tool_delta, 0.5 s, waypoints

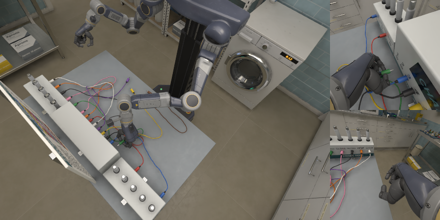R -393 851 857, 9 91 -41, -98 0 -21, 10, tips 17 29 107, 17 65 108, 7 44 74, -10 41 66, -21 39 60. L -129 938 303, -45 88 -16, -72 -25 65, 2, tips 17 -34 106, 18 -58 108, 6 -45 63, -10 -43 56, -22 -42 51. Base. Camera 982, 9 88 47, 100 -10 0

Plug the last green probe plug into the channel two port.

R499501500499500500501t499500500i500500500m500500500r500500500l500500500 L523502511503498491499t500495498i501507496m500501500r500500500l500500500 B500500500
